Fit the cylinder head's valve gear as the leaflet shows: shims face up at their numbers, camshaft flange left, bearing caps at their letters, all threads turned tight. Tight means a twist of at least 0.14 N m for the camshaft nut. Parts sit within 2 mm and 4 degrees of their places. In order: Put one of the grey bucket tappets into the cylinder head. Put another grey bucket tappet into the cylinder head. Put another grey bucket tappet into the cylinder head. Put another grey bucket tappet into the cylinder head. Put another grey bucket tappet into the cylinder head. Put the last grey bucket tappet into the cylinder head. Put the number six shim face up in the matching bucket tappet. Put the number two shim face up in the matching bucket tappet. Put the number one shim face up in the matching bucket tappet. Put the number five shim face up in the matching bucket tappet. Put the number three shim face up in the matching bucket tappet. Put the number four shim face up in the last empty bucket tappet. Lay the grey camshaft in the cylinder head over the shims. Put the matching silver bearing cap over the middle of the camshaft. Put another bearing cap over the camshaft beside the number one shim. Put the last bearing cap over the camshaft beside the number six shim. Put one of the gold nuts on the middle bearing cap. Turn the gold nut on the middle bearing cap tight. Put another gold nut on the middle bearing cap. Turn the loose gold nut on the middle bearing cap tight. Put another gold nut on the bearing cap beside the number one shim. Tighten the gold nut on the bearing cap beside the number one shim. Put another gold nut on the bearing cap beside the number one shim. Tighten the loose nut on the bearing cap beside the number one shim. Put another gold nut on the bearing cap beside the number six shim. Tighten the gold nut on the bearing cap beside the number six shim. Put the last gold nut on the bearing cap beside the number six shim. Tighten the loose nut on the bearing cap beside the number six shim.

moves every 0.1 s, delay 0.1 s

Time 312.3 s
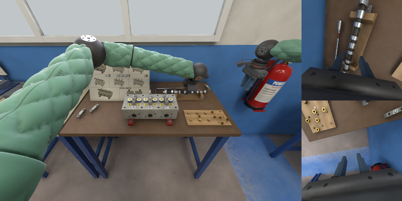C540 R641600398500600500500500600031e683520280 L562617418499587550501550413046e441537365 E500539

hold
hold
hold
hold
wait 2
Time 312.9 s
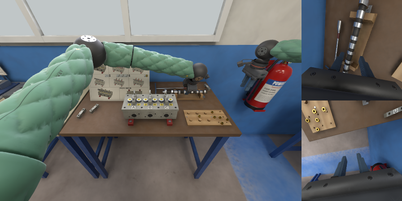C540 R641600398500600500500500600031e683520280 L562618418499587550501550413046e441538365 E500539

L498498499
hold
hold
hold
L500507504500501500500
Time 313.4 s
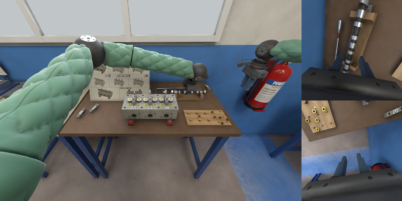C540 R641600398500600500500500600031e683520280 L561617418499587550501550413046e441537365 E500539

L500516510500502500500
L499520512
L499517511
L499511506
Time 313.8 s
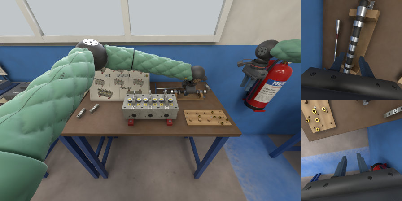C540 R641601398500600500500500600031e683520280 L561623421500587550500550413046e442541366 E500539

hold
L499498499
L499498499500500499460
L499499499500500499460
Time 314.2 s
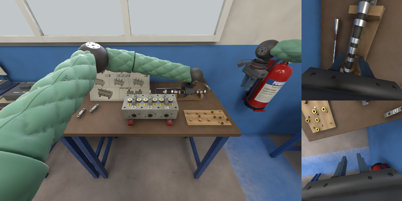C540 R641600398500600500500500600031e683520280 L561626423500587550500550413046e442543366 E500539

L499499499500500500460
hold
hold
hold
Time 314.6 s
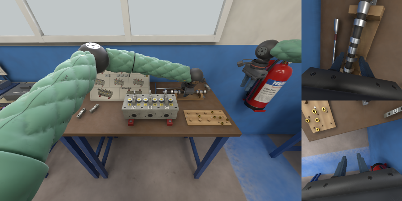C540 R641600398500600500500500600031e683520280 L562627423500587550500550413046e442544366 E500539

hold
L499498499500500500460
L499498499500500500490
L499498499500500500490
L499498499500500500490
